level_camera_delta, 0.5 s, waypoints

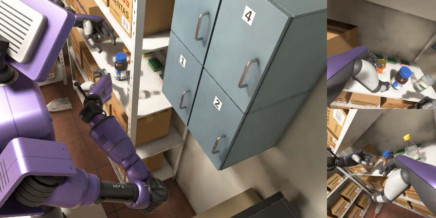R -286 1207 1262, -61 37 70, 75 0 66, 101, tips 26 18 218, 42 145 219, 11 146 219, -17 70 116, -37 68 104. L -211 1169 1513, 55 67 -49, -66 -1 -75, 53, tips 26 -27 218, 26 -136 219, 11 -76 130, -17 -70 116, -37 -68 104. Camera 1320, 8 74 66, 99 -11 0

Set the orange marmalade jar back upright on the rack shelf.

done
